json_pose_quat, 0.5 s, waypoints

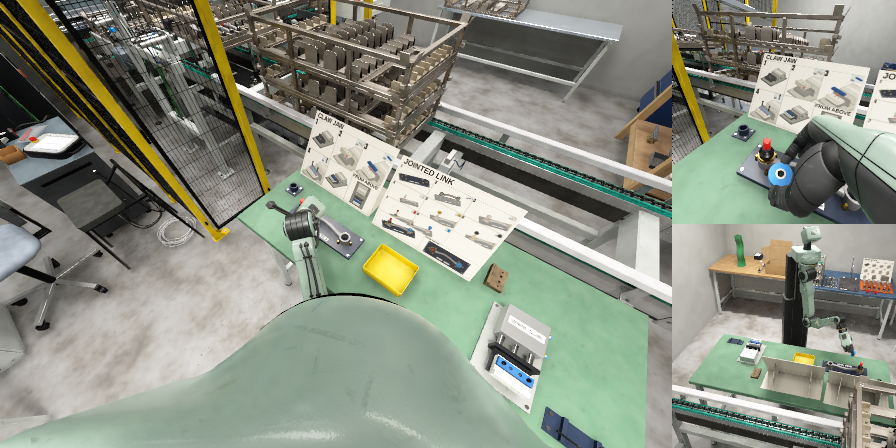R 587 211 993, 21 44 -87, 90 -44 0, 21, tips 19 29 148, 20 83 150, 8 54 76, -13 52 68. Base. Camera 101 10 1674, 57 8 -82, 14 -99 0
{"arm": {"position": [0.587, 0.211, 0.993], "rotation": [0.132, -0.820, -0.514, -0.213], "gripper": 0.021, "thumb": [0.019, 0.029, 0.148], "index": [0.020, 0.083, 0.150], "middle": [0.008, 0.054, 0.076], "ring": [-0.013, 0.052, 0.068]}, "base": [0.000, 0.000, 0.000]}

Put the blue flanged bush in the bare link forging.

{"arm": {"position": [0.544, 0.029, 0.978], "rotation": [0.078, -0.919, -0.307, -0.236], "gripper": 0.005, "thumb": [0.020, 0.039, 0.146], "index": [0.021, 0.074, 0.148], "middle": [0.008, 0.055, 0.076]}}
